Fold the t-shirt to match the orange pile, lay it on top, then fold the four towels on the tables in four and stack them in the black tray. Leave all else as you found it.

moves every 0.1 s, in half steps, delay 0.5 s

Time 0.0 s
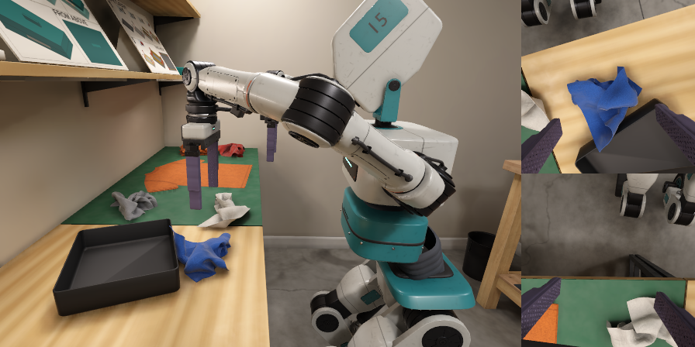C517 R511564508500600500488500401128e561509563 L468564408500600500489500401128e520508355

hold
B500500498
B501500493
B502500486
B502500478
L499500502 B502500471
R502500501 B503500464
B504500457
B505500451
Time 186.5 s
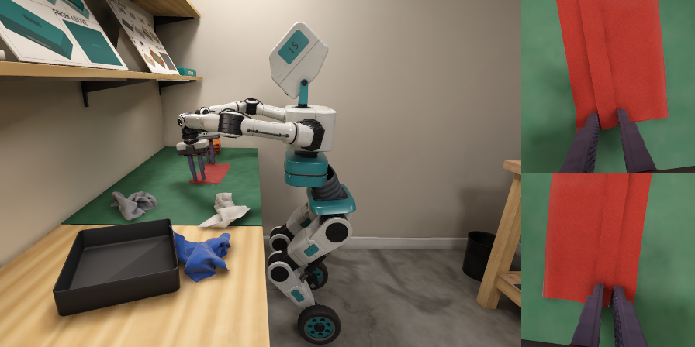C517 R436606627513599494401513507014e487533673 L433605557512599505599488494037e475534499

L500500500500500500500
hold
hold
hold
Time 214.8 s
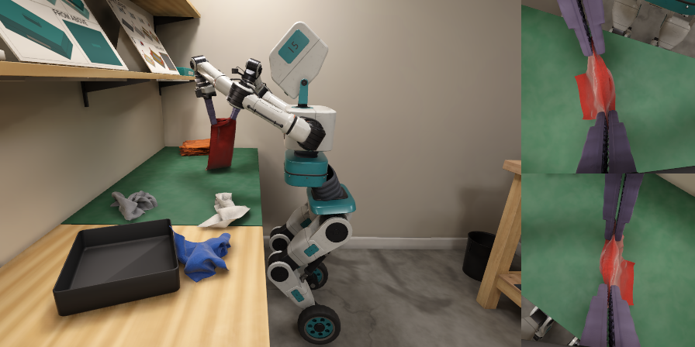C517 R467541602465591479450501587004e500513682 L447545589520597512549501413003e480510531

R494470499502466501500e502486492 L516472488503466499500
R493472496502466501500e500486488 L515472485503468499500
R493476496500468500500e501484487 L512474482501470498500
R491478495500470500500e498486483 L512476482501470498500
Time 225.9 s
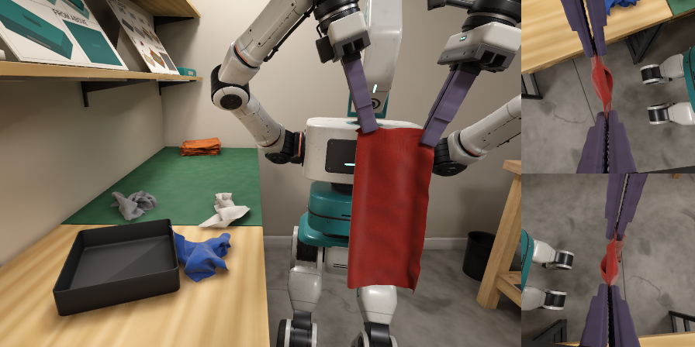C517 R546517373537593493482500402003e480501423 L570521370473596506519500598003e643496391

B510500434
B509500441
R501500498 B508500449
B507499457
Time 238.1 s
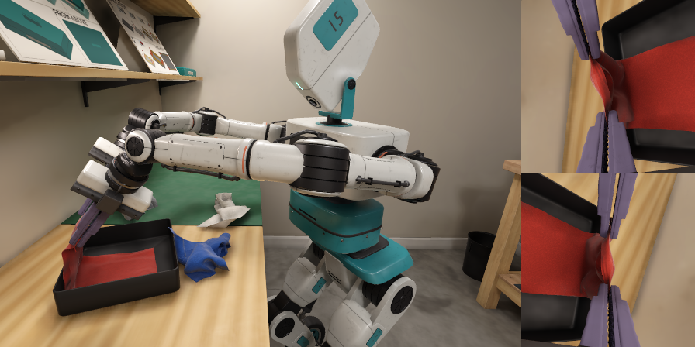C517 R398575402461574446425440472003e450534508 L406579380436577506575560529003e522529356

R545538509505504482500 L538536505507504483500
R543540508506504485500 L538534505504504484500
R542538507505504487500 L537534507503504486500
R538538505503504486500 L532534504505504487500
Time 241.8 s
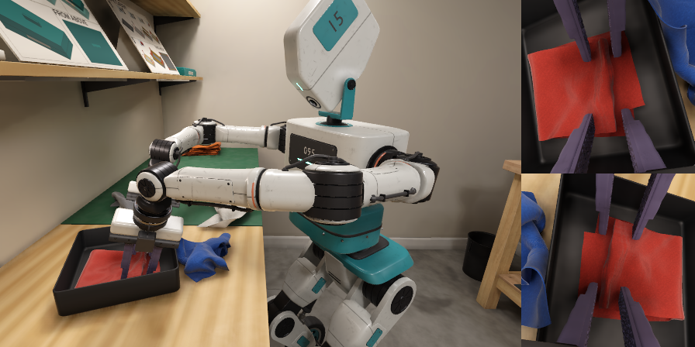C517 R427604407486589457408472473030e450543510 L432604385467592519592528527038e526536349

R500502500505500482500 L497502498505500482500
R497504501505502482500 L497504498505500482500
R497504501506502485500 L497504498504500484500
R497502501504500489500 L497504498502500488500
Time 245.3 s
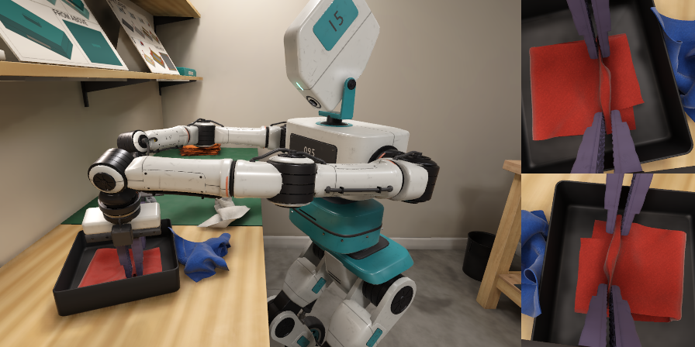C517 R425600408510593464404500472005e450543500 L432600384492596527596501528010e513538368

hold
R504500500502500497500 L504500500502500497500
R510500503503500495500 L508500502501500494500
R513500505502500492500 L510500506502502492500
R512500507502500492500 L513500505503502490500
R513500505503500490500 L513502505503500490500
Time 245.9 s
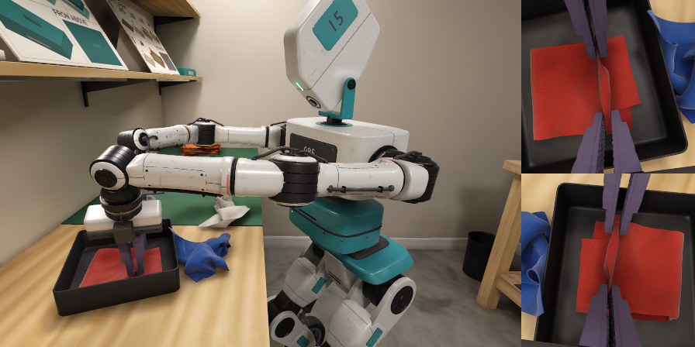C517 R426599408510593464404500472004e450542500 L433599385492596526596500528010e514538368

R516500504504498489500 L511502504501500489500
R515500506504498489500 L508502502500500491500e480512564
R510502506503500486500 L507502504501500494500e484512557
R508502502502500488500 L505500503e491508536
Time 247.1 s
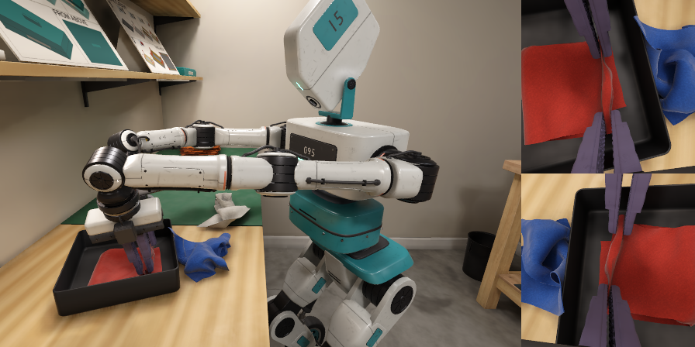C517 R432599410528591470406519472004e450544495 L437599387504595530595488527010e508541384

R495504497498500508500e500492512 L495502497497500510500
R494508499498500508500e499504511 L494508499498500508500
R490506497498500508500e500504509 L490506497498500508500
R490504497498500508500 L490502497498500508500
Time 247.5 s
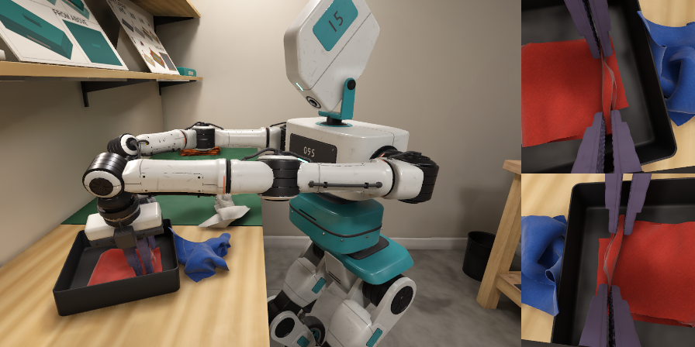C517 R431602410527591469406519472004e450546496 L437602386503596529595489528010e509542380

R490506497499500506500 L492506498499500506500
R490502497497500505500 L491502495500500504500
R495502497497500505500 L492502498500500504500
R496502500
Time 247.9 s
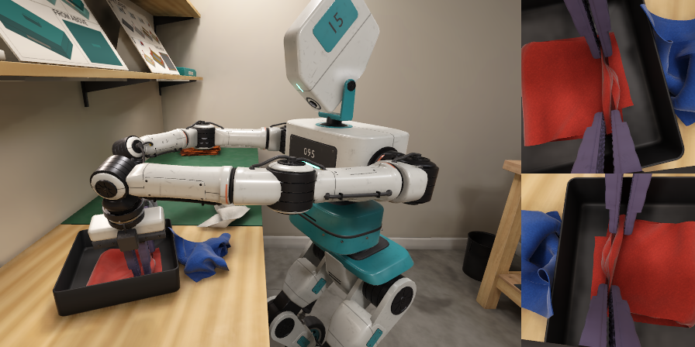C517 R430604409522592468405513472004e450545498 L436604386497596528596495528010e513541368

L500500500499500502500
hold
hold
R502496501501500498500 L499496497500500496500
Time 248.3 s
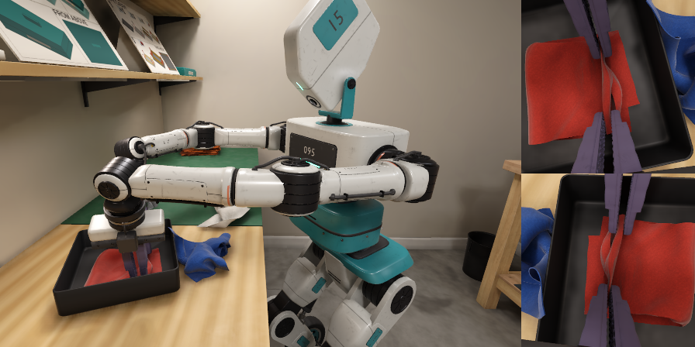C517 R428604409517593466404507472004e450545499 L434604385492596527596500528010e514541365

R502492501 L499494497501500494500
R502490501502500497500 L500492500502500492500
R504490500503500495500 L503490502503500490500
R506490501503500495500 L503494502500500491500
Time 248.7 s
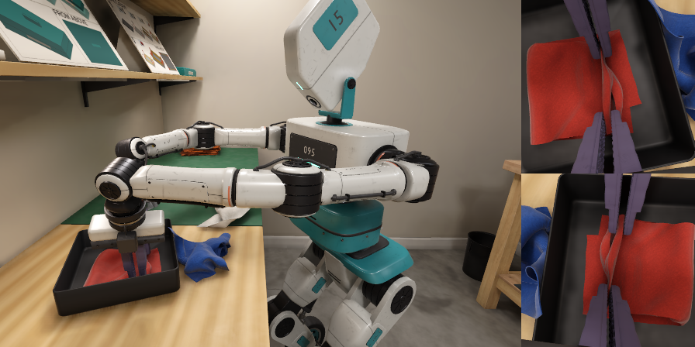C517 R428605409516593466404506472004e450545499 L433604385491596526596502528010e515541364

R507490504503500495500 L503498502498500495500e483504555
R508492502503500495500 L505498503499500497500e492502530
R511496504501500494500 L508498502502500497500e499500506
R515498506501500494500 L511498504502500497500e504496477
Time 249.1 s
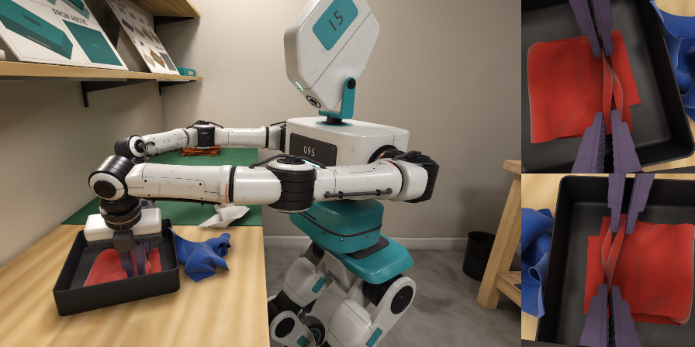C517 R428604409517593466404507472004e450544498 L433603385494596527596499528010e512541370

R517498507501500494500 L517500507501500494500e513500461
R513498505501500494500 L514500503e508500470
R508500502 L508500502502500497500e506498490
R503504502500500500500 L504502500500500500500e506498481
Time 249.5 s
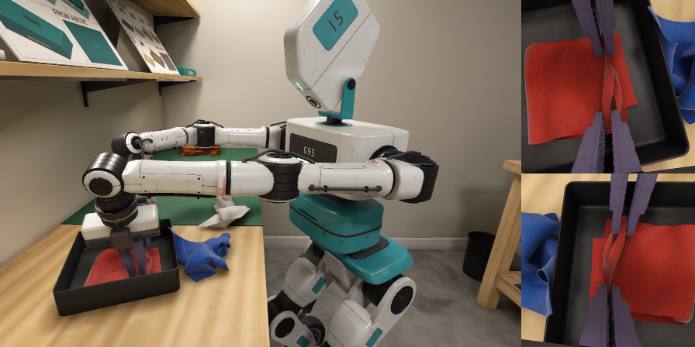C517 R429601409521593468405512473004e450543497 L434602385499596528596493528010e508542381

R502506501500500504500 L502506501500500504500
R500508500500500504500 L500508500500500504500
R497506498500500504500 L498506499500500504500
R496510500498500503500 L500508500500500504500
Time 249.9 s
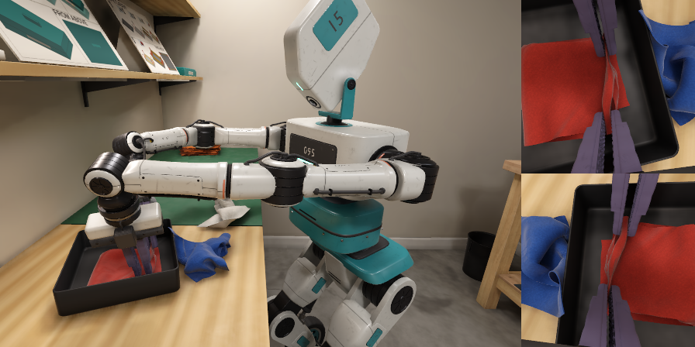C517 R432601410525592469405516473004e450544498 L437602386502596529596490528010e510541376

R497508501498500503500 L500508500
R500504500
L500502500499500502500
L500500500
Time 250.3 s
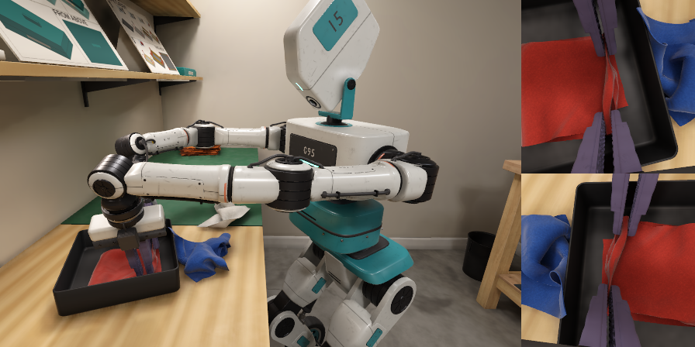C517 R433602410523592469405515473004e450544499 L437603386500596529596491528010e512541370

R500500500
hold
R500500500500500500516 L500500500500500500512
hold
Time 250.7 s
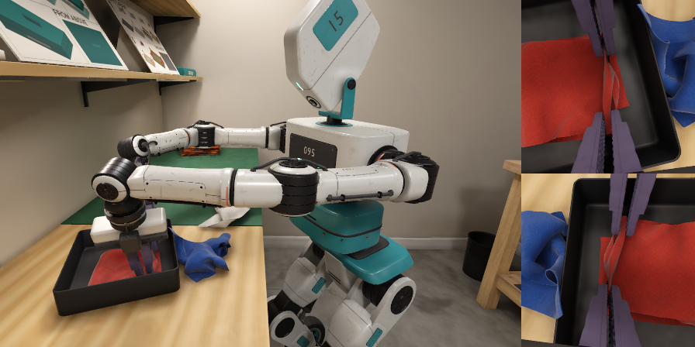C517 R432603410521592468405512473004e450544500 L437604386498596529596493528010e513542367

hold
hold
hold
hold
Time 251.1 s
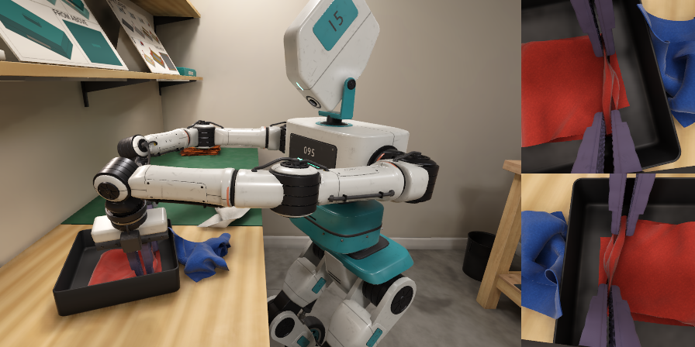C517 R432603410521592468405512473004e450544500 L437604386498596528596494528010e514542366

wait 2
R500496500 L500496500
R500492500 L500490500
R498488499499498502500 L500486500
R498488499 L497486501499500502500
R498490499499500502500 L497488501
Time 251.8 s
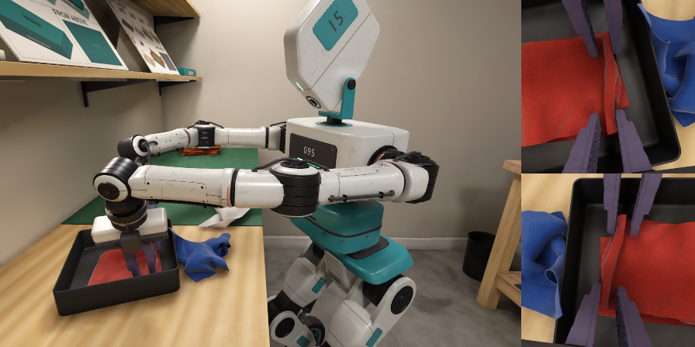C517 R432603410521592468405512473020e450544500 L437604386498596528596494528022e514542366

R498492499499500502500 L498488499499500502500
R496494500 L497492498499500502500
R494498499 L492498498499500502500
R491500495 L490502497499500502500
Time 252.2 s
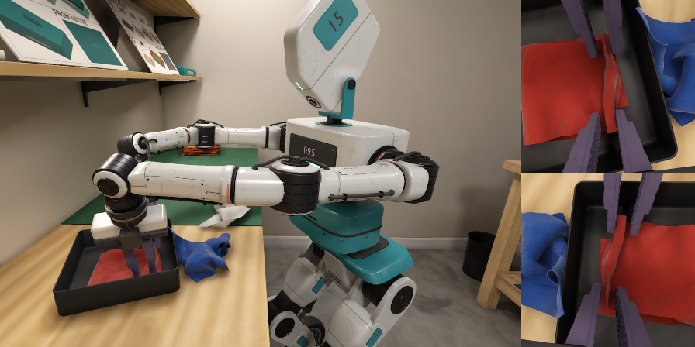C517 R432601410520592468405511472020e450544500 L437602386497596528596494528022e514541366

R491502495 L489504496498500503500
R490504497 L490504494499500502500
R492506498 L490506497
R492508498 L492508498501500498500
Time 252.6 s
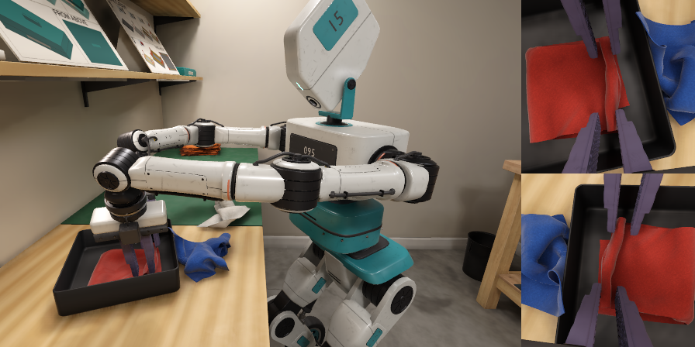C517 R432600410520592467405510472020e450543500 L436600386496596527596496528022e514539366

R494510499 L495510497
R497512498 L497512498
R497514498 L496512500
R497512498 L497512498501500498500
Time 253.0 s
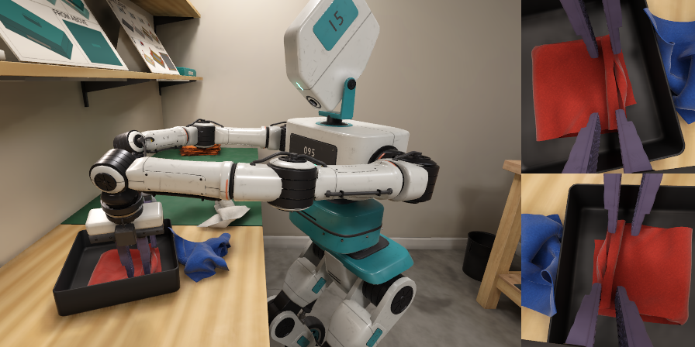C517 R429600409520592467405511472020e450543498 L434601385495596527596497528022e513540368

R497510498499500502500 L498510499
hold
hold
L500500500
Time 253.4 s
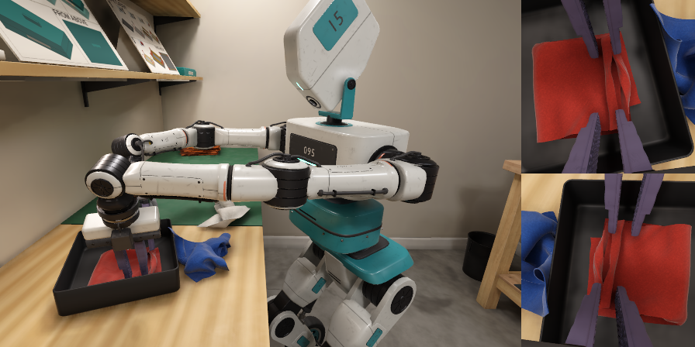C517 R428603409520592467405511472020e450544497 L433603385496596527596497528022e511541373

hold
hold
R502500501501500498500 L502500501499500497500
R503500502 L504500500
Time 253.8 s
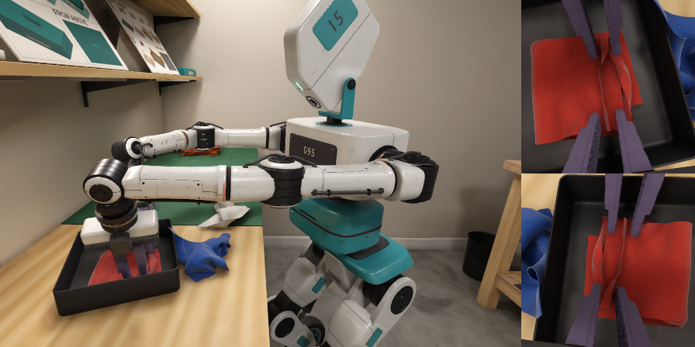C517 R428605409519592467405510472020e450545497 L433605385496596528596496528022e509543378

R505500503501500498500 L508500502500500496500e492504535
R505500503502500497500 L511500501502500497500e489504544
R507498504500500496500 Le494502531
R508500502500500496500 L503500502501500498500
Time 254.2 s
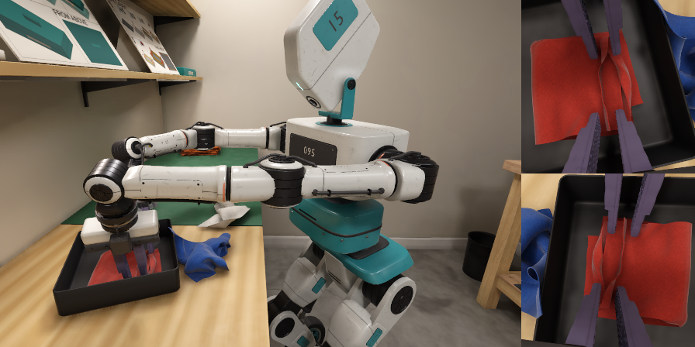C517 R428604409519592467405510472020e450545497 L433605385496596528596496528022e509543377

R508500502503500495500 L508500502500500496500e505498475
R510500503503500495500 L513500505501500494500e509498459
R510500503500500496500 L514500503501500494500e506500476
R511500504500500496500 L513500505503500495500e501502498
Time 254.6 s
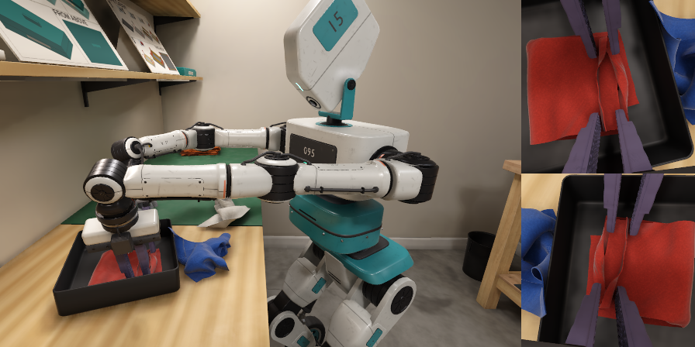C517 R429604409521592468405512472020e450545497 L434605385499596528596493528022e507543385

R513500505502500497500 L512500507503500495500e502500492
R513502505502500497500 L515502506501500494500e506500478
R510502503 L514502503501500494500e504502484
R507500504502500497500 L510500503e502500501
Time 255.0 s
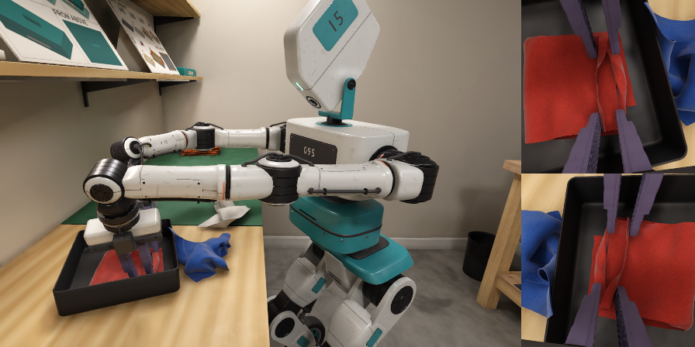C517 R431604410525592469405516472020e450545497 L436605386502596529596489528022e508543381

R503496502 L506496501502500497500
R503492499 L503492502
R503488499499500502500 L500490500499500502500
R500486500498500503500 L500488500498500503500
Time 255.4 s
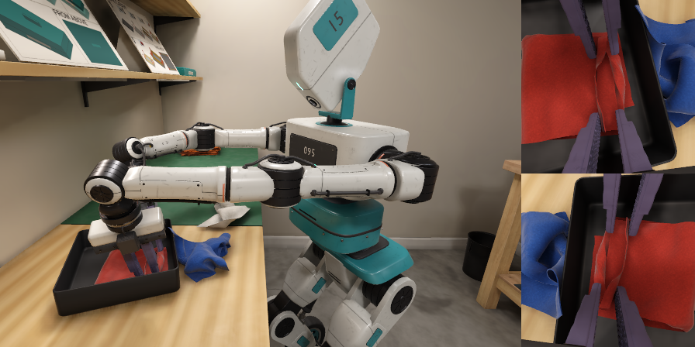C517 R434604411527591470406519472020e450546498 L439605387506595530595485527022e509543379

R498486499497500505500 L501484498499500506500
R500484500498500508500 L500484500498500508500
R499482502498500508500 L500484500498500508500
R499484502498500508500 L500482500498500508500
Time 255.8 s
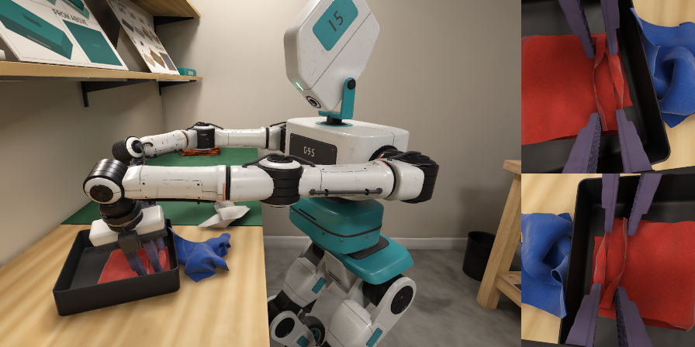C517 R434603411528591470406520472020e450545498 L440604388508595531595483527022e509543380

R498486499497500505500 L500484500499500506500
R498486499497500505500 L500486500499500506500
R500492500
hold
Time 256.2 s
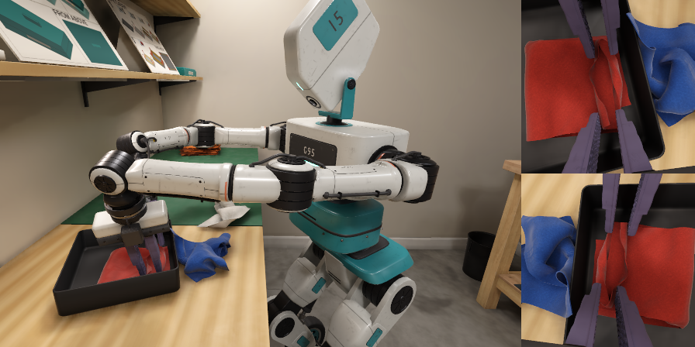C517 R434600411524592469405516472020e450544500 L440601387504596529595488528022e513541369

L499500502
hold
L500500500
R498506499501500503500 L497506498501500503500
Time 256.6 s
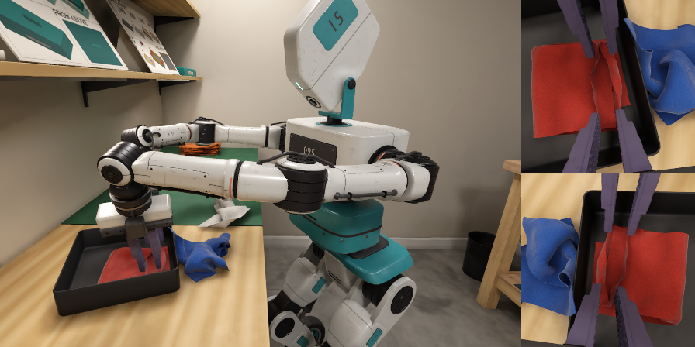C517 R434597411519592467405510472020e450542502 L440597387499596528596493528022e516539363

R497512498 L491512500500500504500
R497516498500500504500 L488516498499500506500
R496518500497500505500 L488518498499500506500
R497518501498500503500 L490518497499498506500
R496518500501500503500 L491518500500500504500
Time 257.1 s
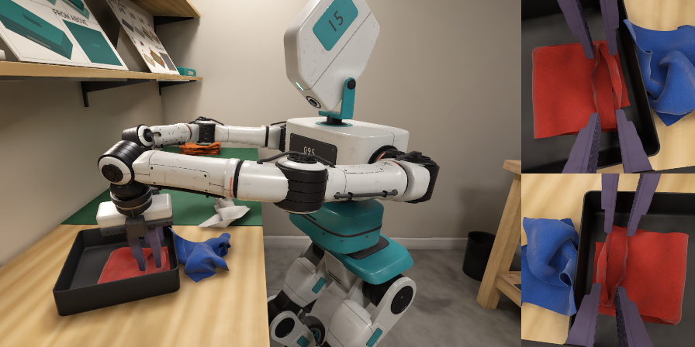C517 R434597411519592467405510472020e450542502 L440597388499596528596493528022e516538363

R497516498501500503500 L494518499
R498514499 L496516500499500502500
R499512502 L498512499
R500508500 L500508500
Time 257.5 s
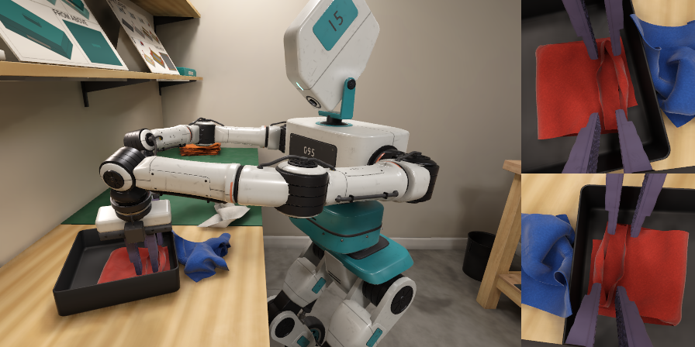C517 R433600411516593466404507472020e450543503 L438600387495596527596497528022e516540362

R498504499 L500504500
hold
hold
hold
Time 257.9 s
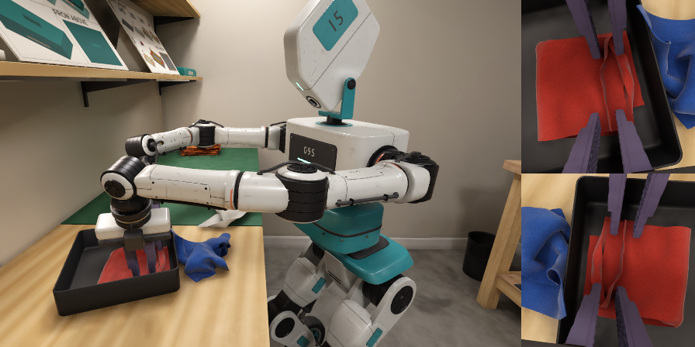C517 R433603411515593467404505472020e450544503 L437604387493596527596499528022e516542361

R500502500 L500502500
L500504500
R500502500 L500506500
R501502498 L499506502
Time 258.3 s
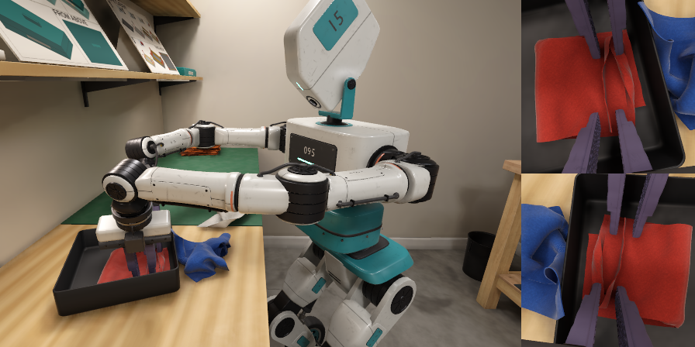C517 R433605411515593467404505472020e450545503 L436605387492596527596500528022e516542361

R501502498500500500505 L499506502500500500505
L498506499
R498502499499500502509 L498506499500500500509
R497504498 L497506501
R496504500499500502514 L496506500500500500511
R496502500 L497506498
R494504499499500502518 L497506498500500500504
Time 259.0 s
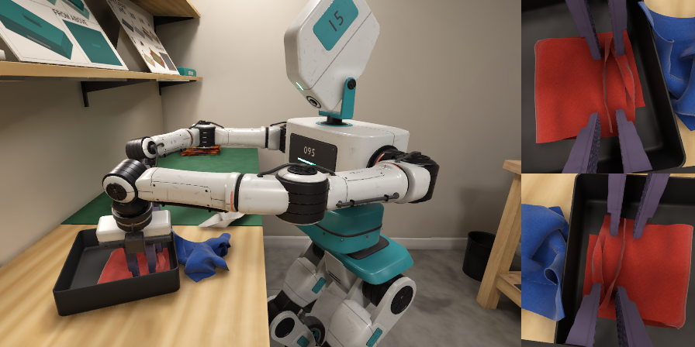C517 R433605410515593467404505472020e450545503 L436606387492596527596500528022e516543361

R493504496 L492506498
R495502497500500500505 L492506498500500500505
R492504498 L492506498
R492502498499500502505 L492506498500500500505
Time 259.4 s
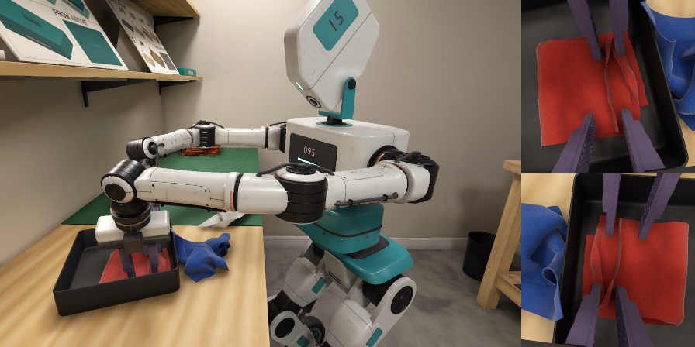C517 R432605410514593466404504472021e450545503 L436606387492596527596500528036e516543362

R490502497 L490508497
R492504498 L492506498500500500497
L494506499
hold
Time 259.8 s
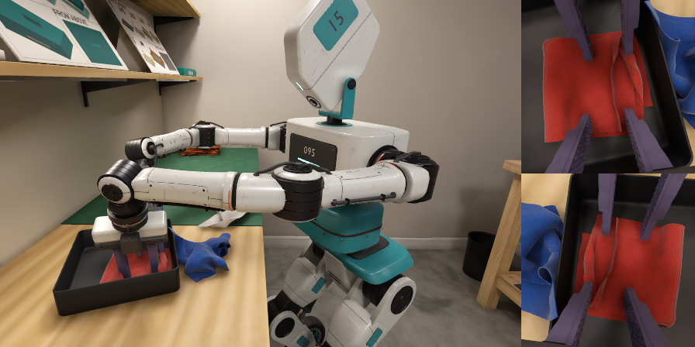C517 R431605410513593465404503472043e450545503 L435606387492596527596500528045e515543364

L498506499499500502509
hold
hold
hold
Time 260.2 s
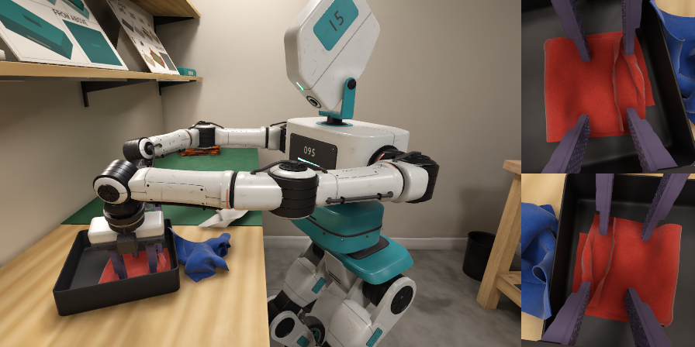C517 R430605409513593465404503472048e450545502 L433606386493596527596499528051e513543367

hold
hold
hold
L498508499
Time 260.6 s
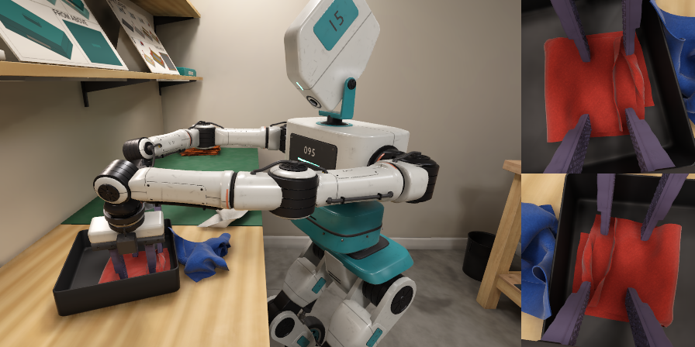C517 R430605409513593465404503472048e450545502 L433606386493596527596500528048e513543367

R498506499501502498500 L498510499501500498500
R498508499500502496500 L497512501502500497500
R499508497500500496500 L497512501500500496500
R500508500502500497500
R500508500503500495500 L500512500501500498500
R498508499502500497504 L500512500502500497504
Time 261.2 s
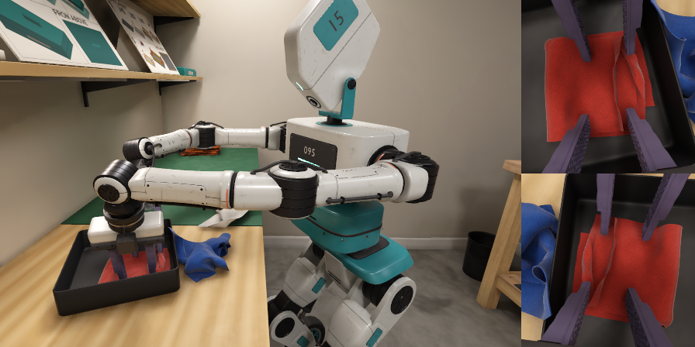C517 R430605409513593465404503472048e450545502 L433606386493596527596500528050e513543367

R498506499 L498512499
R498506499500500500508 L497512501498500499508
R498508499 L497512498500500500500
R496508500501500498505 L497512498501500498505
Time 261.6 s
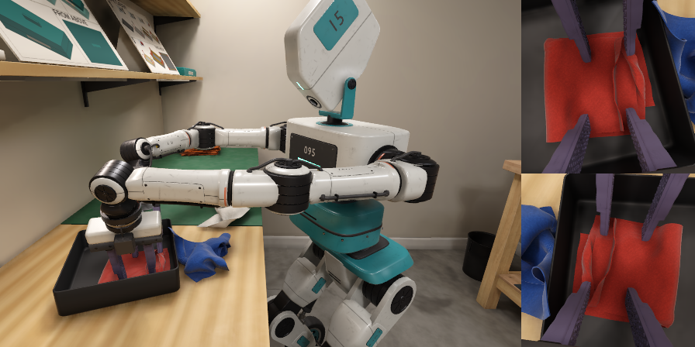C517 R430605409515593465404506473048e450546501 L433606386495596528596497528050e511543371

R494510499 L496512500
R494510499500500500504 L496512500500500500505
R494510499 L496512500
R492510498503500499505 L497512498501498498504
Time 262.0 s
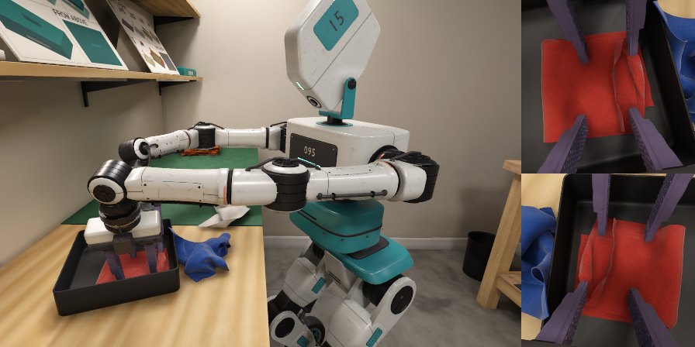C517 R429605409516592465404506473056e450546500 L433606386495596528596497528057e510543374

R492510498
R494510499501500498500
hold
hold
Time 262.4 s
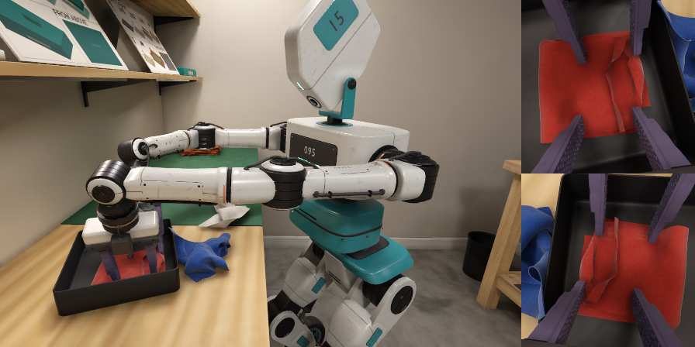C517 R428605409516592465404506472063e450546500 L432606386494596528596498528066e509544377

hold
R495510502501498498500 Le496506516
R493510501
R490510501501496498500
